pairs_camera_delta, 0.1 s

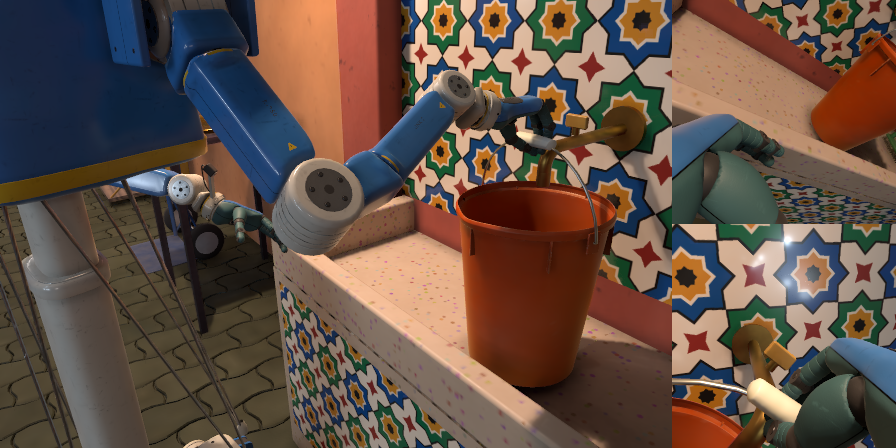R 359 -137 947, 55 67 49, 78 -62 -3, 0, tips 15 39 122, 21 50 124, 5 47 123. L -156 37 1137, 49 58 -65, -73 -14 -67, 96, tips 15 12 123, 21 -106 124, 4 -106 125. Base. Camera 1393, -5 -92 -39

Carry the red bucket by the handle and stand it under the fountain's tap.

R: position x=-1 y=+5 z=+2 thumb thumb_x=+5 thumb_y=+25 thumb_z=-11 index index_x=-2 index_y=-25 index_z=-14 middle middle_x=+0 middle_y=-3 middle_z=-2 | L: position x=-1 y=+0 z=+0 | base forward=+0 left=+0 turn_left=+0.0
